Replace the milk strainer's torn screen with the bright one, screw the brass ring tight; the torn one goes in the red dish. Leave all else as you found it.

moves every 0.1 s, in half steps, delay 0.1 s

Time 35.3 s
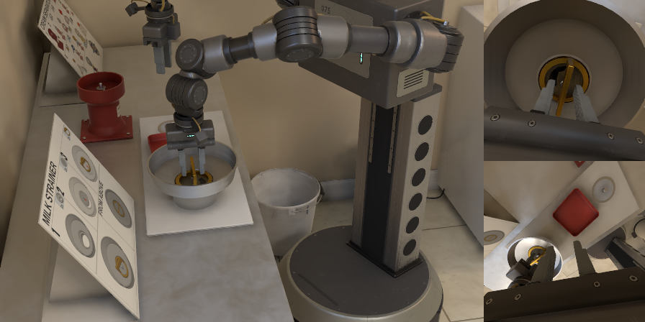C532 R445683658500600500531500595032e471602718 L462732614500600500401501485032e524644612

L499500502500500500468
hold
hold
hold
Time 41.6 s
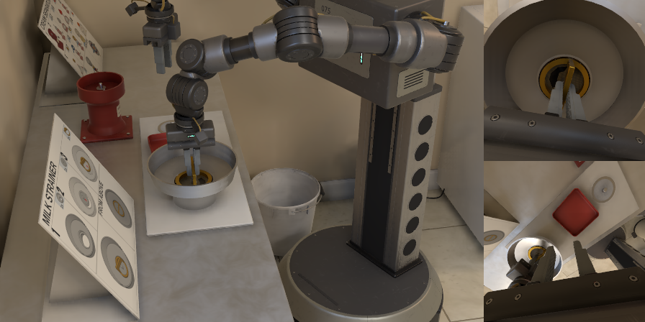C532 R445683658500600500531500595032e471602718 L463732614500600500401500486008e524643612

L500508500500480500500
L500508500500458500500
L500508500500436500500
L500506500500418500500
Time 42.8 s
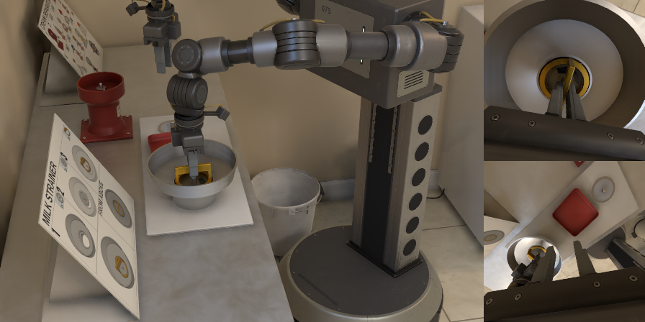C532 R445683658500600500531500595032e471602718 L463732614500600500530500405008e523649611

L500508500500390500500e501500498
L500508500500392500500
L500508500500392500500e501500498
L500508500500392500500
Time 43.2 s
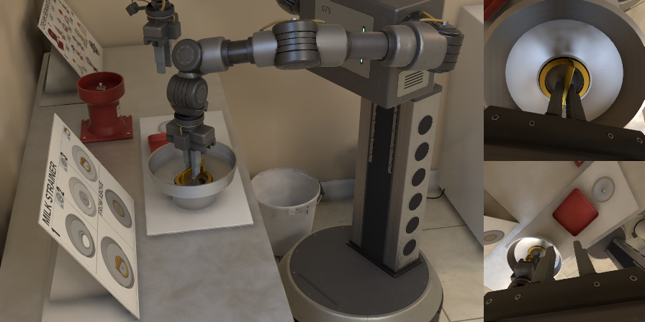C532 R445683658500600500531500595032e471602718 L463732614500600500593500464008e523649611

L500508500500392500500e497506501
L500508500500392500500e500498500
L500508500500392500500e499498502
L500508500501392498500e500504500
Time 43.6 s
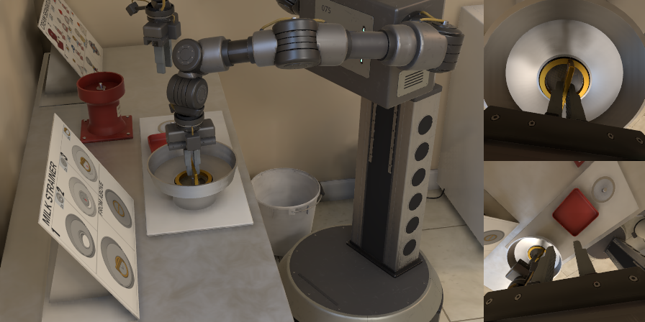C532 R445683658500600500531500595032e471602718 L462732614500600500594500533008e523649611

L500508500501390498500e500504500
L500508500500392500500e498506499
L502508501500392500500e499506497
L502508501501392498500e501504498
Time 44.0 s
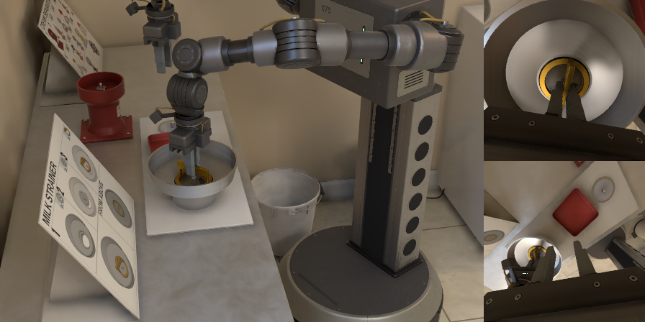C532 R445683658500600500531500595032e471602718 L462732614500600500542500591008e523649611

L502508501501392498500e500504500
L502508501500394500500e498508499
L502508501500402500500e499508497
L502506501500416500500e498506499
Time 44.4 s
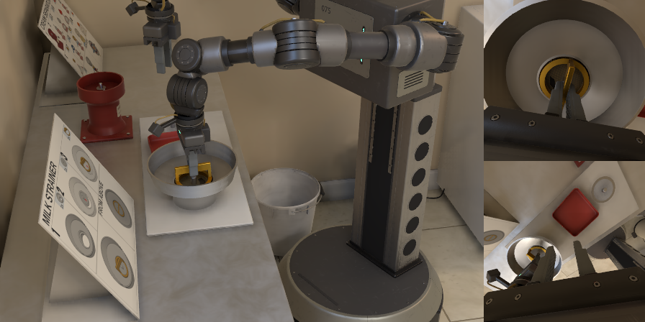C532 R445683658500600500531500595032e471602718 L462731614500600500466500594008e523649611

L502504501500434500500
L502502501500454500524
L502502501500476500500
hold
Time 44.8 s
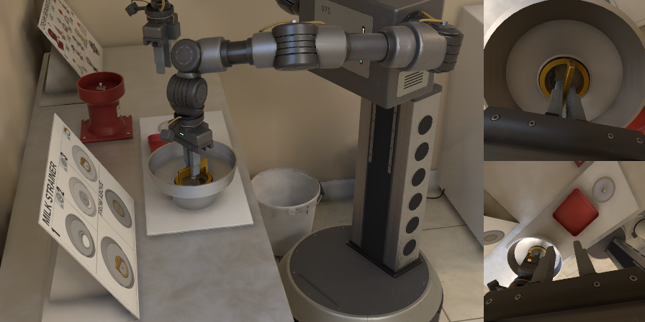C532 R445683658500600500531500595032e471602718 L462731614500600500430500571008e523650611

hold
hold
hold
hold
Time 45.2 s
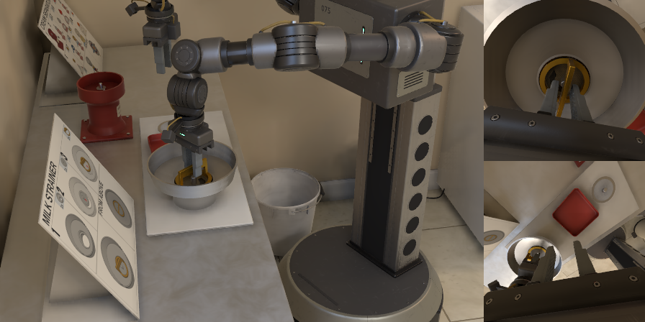C532 R445683658500600500531500595032e471602718 L463732614500600500429500570028e523650611

hold
L500496500500502500500
L500482500500512500500
L500466500500528500500
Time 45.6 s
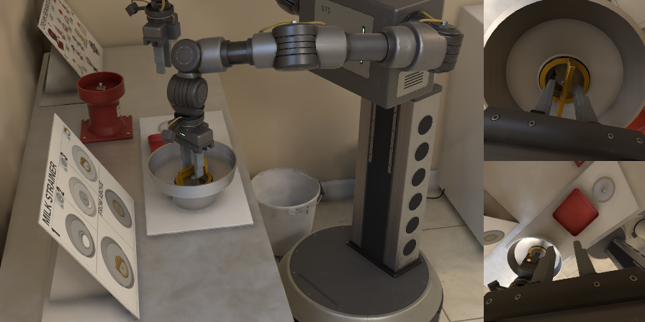C532 R445683658500600500531500595032e471602718 L463731614500600500430500572032e523650611

L500462500500550500500
L500466500500572500500
L500480500500592500500e505466509
L499494502501602498500e506468511
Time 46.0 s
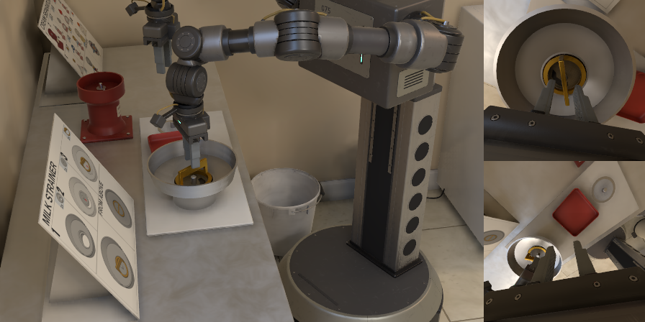C532 R445683658500600500531500595032e471602718 L462724614500600500467500594032e524644612

L502500501501608498500
L502500501500610500500
L500500500500610500500e504492500
L500500500502608501500e499504497
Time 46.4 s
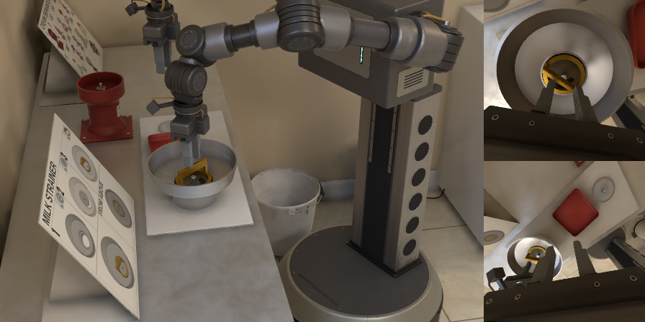C532 R445683658500600500531500595032e471602718 L463724614501600500545500589032e525638614

L500500500502608501500e500504496
L499500497500610500500
L500500500500608500500e501498503
L502498501500608500500e501502498
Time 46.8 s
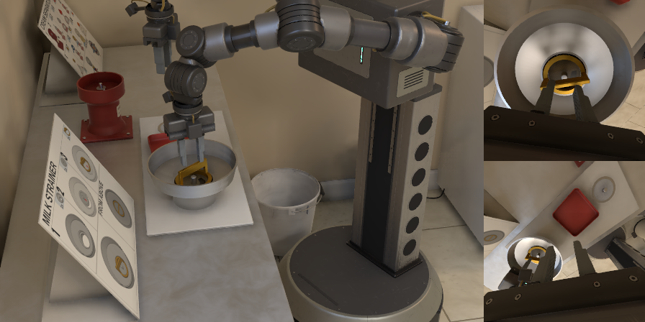C532 R445683658500600500531500595032e471602718 L462724613501600500596499528032e525638614

L500500500499608502500e500504496
L500500500500608500500
L500500500500610500500e500500500
L500498500500608500500e502504494
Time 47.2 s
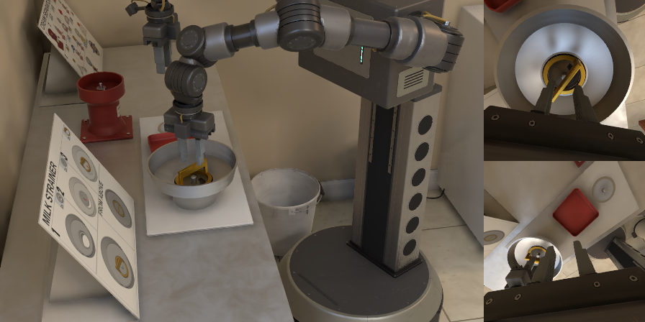C532 R445683658500600500531500595032e471602718 L462724614501600500586499450032e525638614

L500500500502608501500e502500496
L501500498500610500500e500498500
L501500498500610500500e500500500
L499500502500608500500e500502500
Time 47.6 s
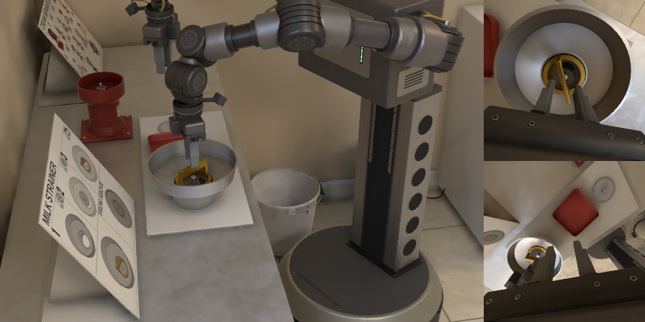C532 R445683658500600500531500595032e471602718 L463724614500600500522500403032e525638614

L500500500500608500500e500502500
L500500500500610500500e502496501
L500500500500610500500e502496501
L502498501500608500500e500500500
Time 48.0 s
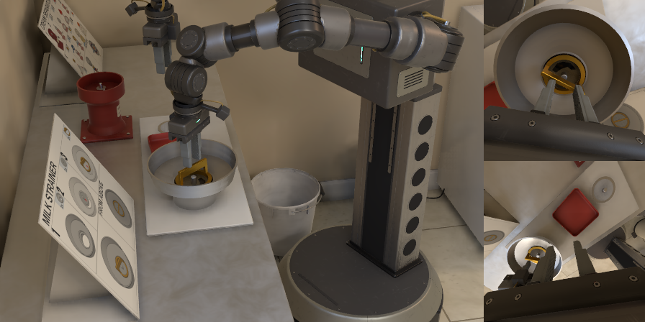C532 R445683658500600500531500595032e471602718 L462724613500600500444500417032e525638614

L502500501500608500500e499504497
L500500500503610499500
L500500500501610498500e502490505
L502502501500604500500
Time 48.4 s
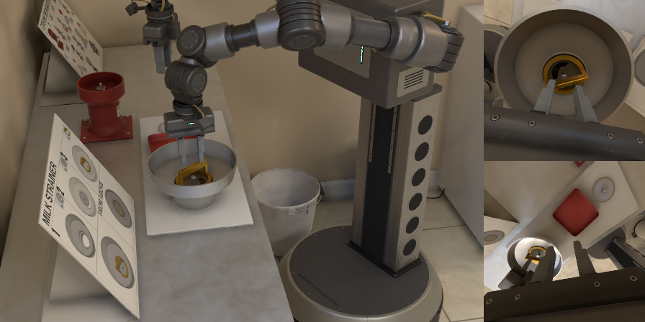C532 R445683658500600500531500595032e471602718 L462724614501600500400501493032e525637614

L500516500500588500500
L500530500500568500500
L500536500502548501500
L500530500502528501468
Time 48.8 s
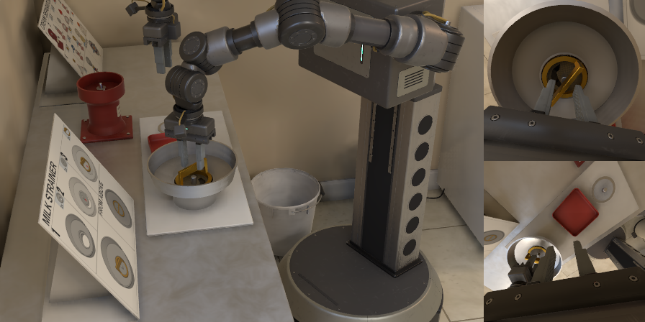C532 R445683658500600500531500595032e471602718 L463728614501600500410500543032e525636615

L500518500500512500500
hold
hold
L502500501500500500500
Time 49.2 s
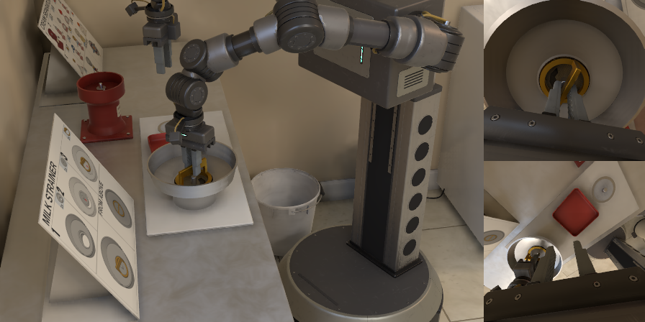C532 R445683658500600500531500595032e471602718 L462731614500600500414500551008e524638615

hold
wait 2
L500504500
L500508500500496500500
L500508500500480500500
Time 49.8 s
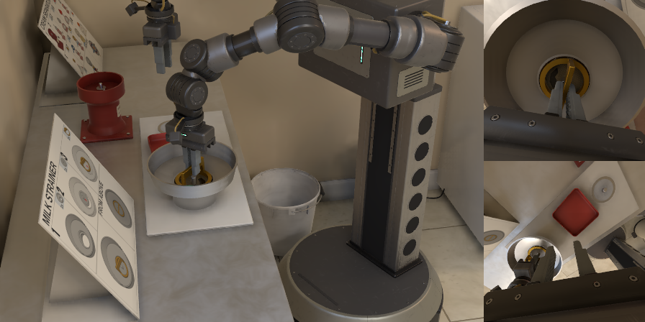C532 R445683658500600500531500595032e471602718 L462731614500600500414500551008e524638615

L500508500500460500500
L500508500500436500500
L500508500500418500500
L500508500500404500500
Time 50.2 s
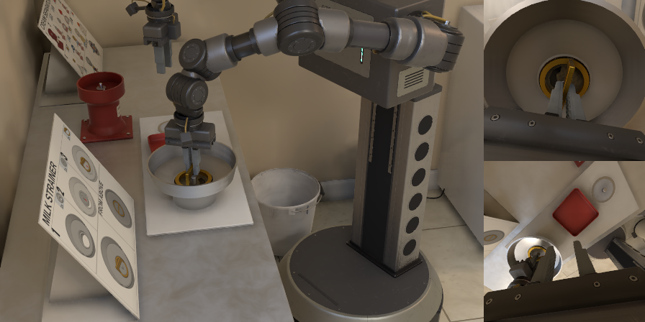C532 R445683658500600500531500595032e471602718 L462731614500600500400500509008e524641613

L500508500500396500500
L500508500500394500500
L500508500500392500500
L500508500500392500500
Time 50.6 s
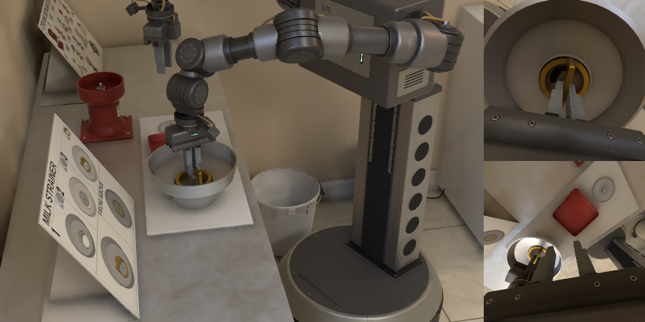C532 R445683658500600500531500595032e471602718 L462731614500600500417500444008e524644612

L500508500501392498500
L500508500501392498500e495520502
L500508500500392500500e498508499
L500508500500394500500e501502498
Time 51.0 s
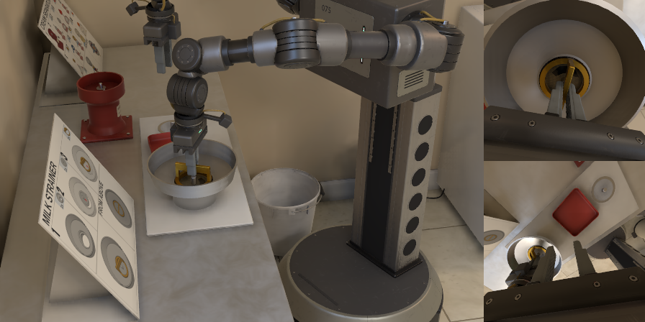C532 R445683658500600500531500595032e471602718 L463731614500600500491500400008e523649611

L500508500500392500500e501502498
L500508500500392500500e497506501
L500508500501392498500e499502502
L500508500501392498500e500504500
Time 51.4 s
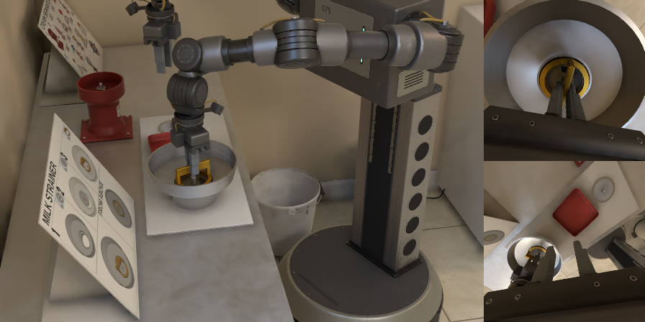C532 R445683658500600500531500595032e471602718 L462731614500600500565500424008e523648611

L500508500501394498500e500504500
L500508500501394498500e497508501
L500508500501394498500e500504500
L500508500500402500500e501502498
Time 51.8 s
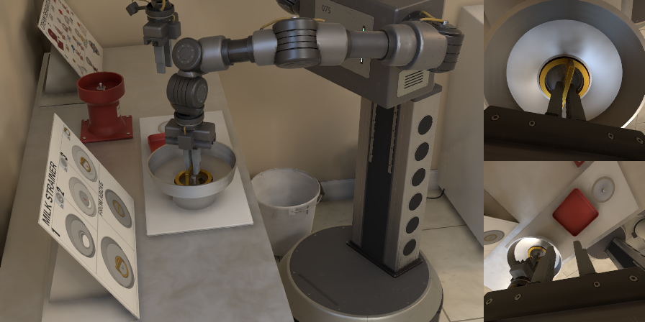C532 R445683658500600500531500595032e471602718 L462731614500600500599500484008e523648611

L500508500500412500500e498508499
L500508500501428498500e501504498
L501508498501440498500e500502500
L502500501500458500500
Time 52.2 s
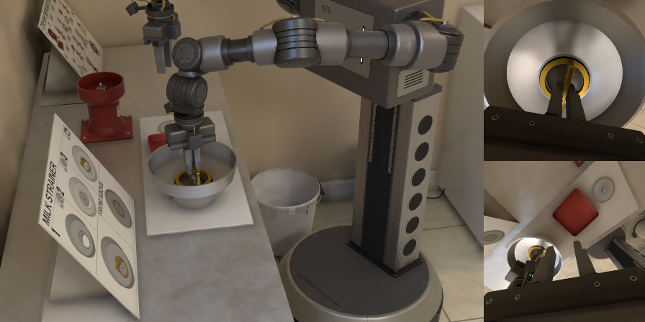C532 R445683658500600500531500595032e471602718 L462731614500600500591500542008e523648611

L500492500500470500500
L500474500501478498500e504480506
L500454500500484500500e505466509
L502430501500490500500e510448513
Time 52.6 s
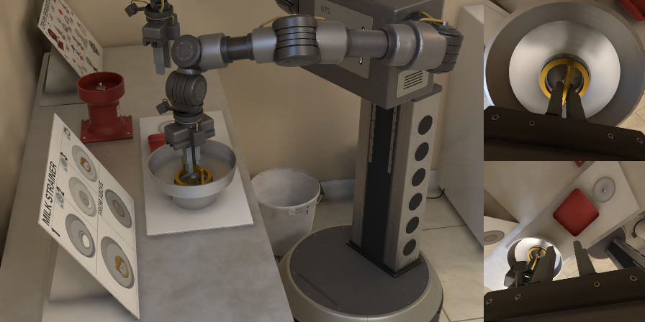C532 R445683658500600500531500595032e471602718 L462726614500600500579500561008e524645612

L502414501500494500500e511440520
L500422500e508452521
L500448500e503472519
L500474500e502486510
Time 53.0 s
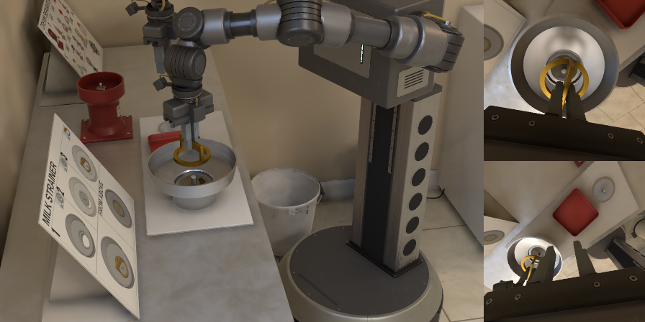C532 R445683658500600500531500595032e471602718 L462712614500600500577500563008e525636615

L500490500e503492503
hold
hold
R504508491 L505498487
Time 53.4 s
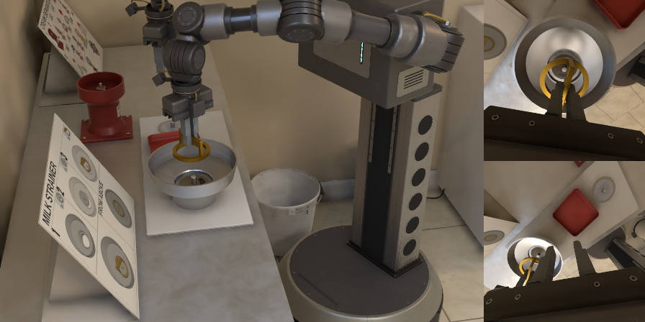C532 R445683658500600500531500595032e471602718 L462710614500600500578500563008e526634616

R509520478 L512498472
R518536458 L521500450
R522550442 L527498431500498500500
R528562429 L535498413
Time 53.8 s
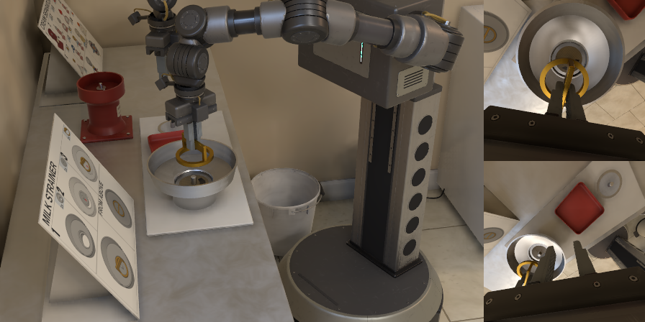C532 R447689652500600500531500595032e471605714 L465711606500600500577500563008e528633612

R531568422 L539498404
R532570420 L540498402
R532570420 L540496402
R531570422 L535496413
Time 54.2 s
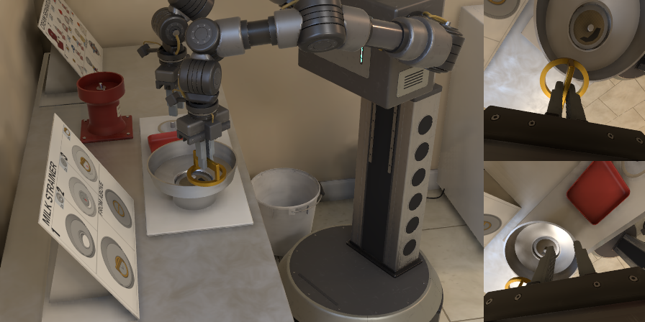C532 R454703635500600500531499595032e472616698 L473711585500600500577499564008e534633599

R530570424 L529496426
R528562429 L523498447
R524554438e529568441 L515498465
R520540454 L507496483
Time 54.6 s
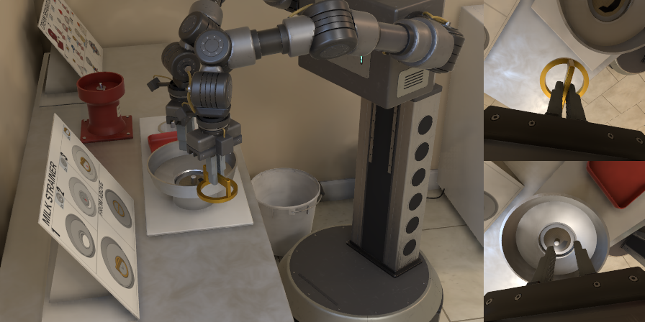C532 R460718619500600501531499595032e479629682 L479710571500600500577499564008e539633592

R512526472
R505512487
hold
L501498503
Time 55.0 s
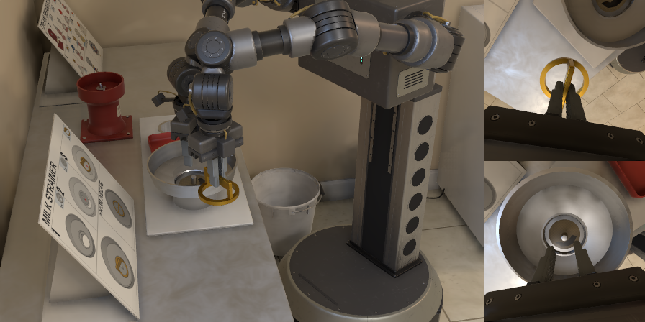C532 R462723614500600500531500595032e483638675 L480710569501600500577499564008e539633592

hold
hold
R499514502
R499532502
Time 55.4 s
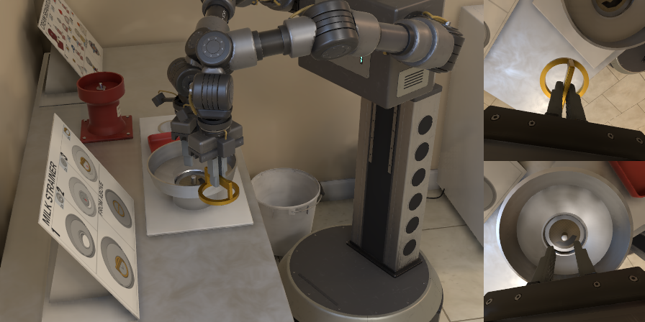C532 R462723614500600500531500595032e483638675 L480710570500600500577500564008e539633592

R499552502
R500560500
R500554500
R502538501
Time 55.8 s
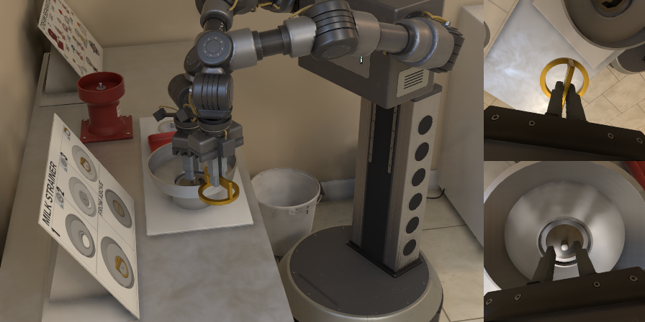C532 R462734614500600500531500595032e482644674 L480710570500600500577500564008e539633592

R502520501
hold
hold
R499498502500500500468
hold
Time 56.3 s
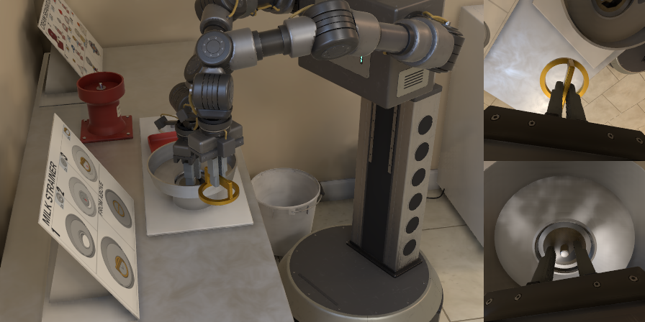C532 R462738614500600500531500595032e481648673 L480710570500600500577500564008e539633592

hold
hold
hold
hold
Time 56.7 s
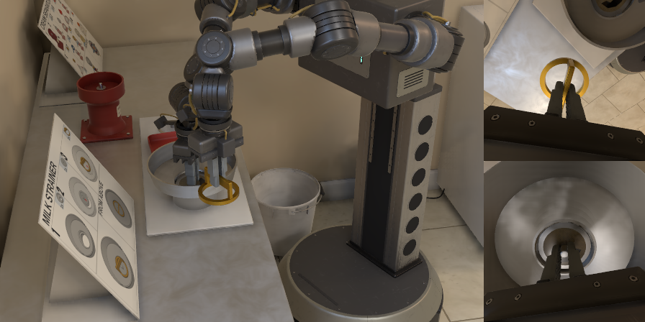C532 R462738614500600500531500595013e481648673 L480710570500600500577500564008e539633592

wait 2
R500484500
R500466500
R502444501
R501426507
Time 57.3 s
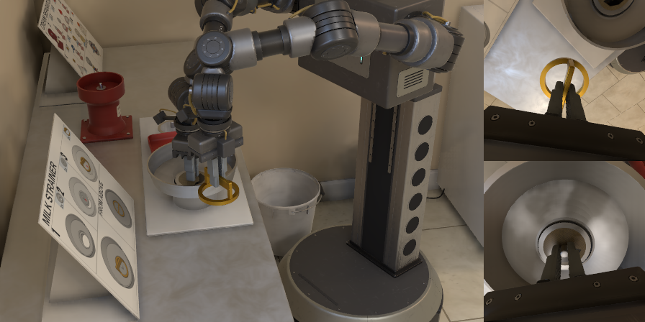C532 R462733614500600500531500595013e481645673 L480711570501600500577499564008e539633592

R492414529
R484416558
R474448591
R467482614
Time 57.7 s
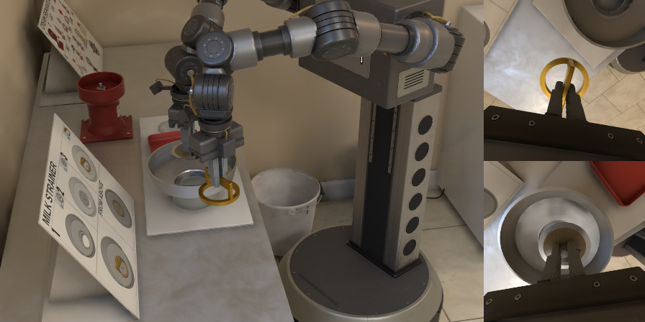C532 R459716625499600500531500595013e475628686 L480710569500600500577499564008e539633592

R465500624
R465506624
R468524617501500498500
R470546611
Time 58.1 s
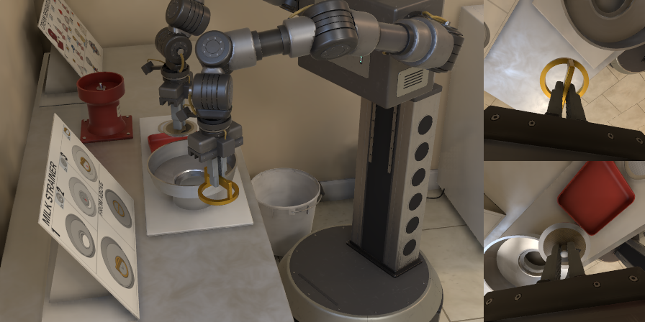C532 R451718651500600499531501595013e460623709 L480710570501600500577499564008e539633592

R475564596e440544579
R479570576e446560562
R484560554
R492538534
